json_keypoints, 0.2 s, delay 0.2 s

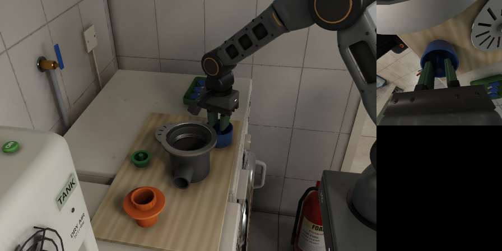R 455 -225 925, -1 0 -100, 93 -37 -1, 25. Base. Camera 359 606 1511, 18 -79 -58, -98 -19 -4
{"arm": {"points": [456.1, -225.3, 1044.9, 434.3, -216.5, 925.1, 476.4, -233.3, 924.8]}, "base": [0.0, 0.0, 0.000]}

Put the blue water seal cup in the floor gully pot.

{"arm": {"points": [456.0, -225.2, 1044.7, 445.9, -221.1, 924.8, 464.8, -228.6, 924.7]}, "base": [0.2, 0.0, -0.001]}
